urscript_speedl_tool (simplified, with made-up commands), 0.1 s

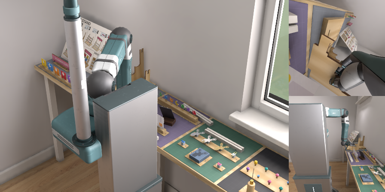R -36 1303 2057, 73 32 61, -64 0 77, 1, tips 15 37 124, 21 53 125, 4 53 126. Base. Camera 2245, 0 54 84, 100 1 0

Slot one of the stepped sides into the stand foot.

speedl(in_tool([0.000, 0.000, 0.000, 0.00, 0.00, 0.00]), a=5)
rq_move(255)
set_thumb([0.000, 0.000, 0.000])
set_index([0.000, 0.000, 0.000])
set_middle([0.000, 0.000, 0.000])
set_base([0.012, 0.000, 0.00])
